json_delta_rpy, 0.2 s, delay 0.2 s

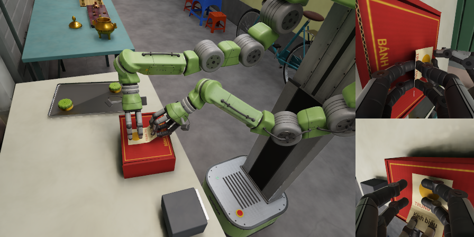R 681 -113 115, 10 54 -84, -15 -82 -54, 23, tips 18 -19 147, 18 19 147, -18 19 147, -18 -19 147. L 607 -112 111, 73 -13 -67, 66 -12 74, 0, tips 19 6 146, 18 -5 146, -18 -6 145, -18 5 146. Base. Camera 803 413 722, -35 -63 -69, -91 41 9

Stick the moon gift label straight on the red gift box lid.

{"right": {"position": {"x": -0.6, "y": 0.0, "z": -2.3}}, "left": {"thumb": {"thumb_x": 0.0, "thumb_y": -1.0, "thumb_z": -1.1}, "middle": {"middle_x": 0.0, "middle_y": -1.1, "middle_z": 0.5}}}
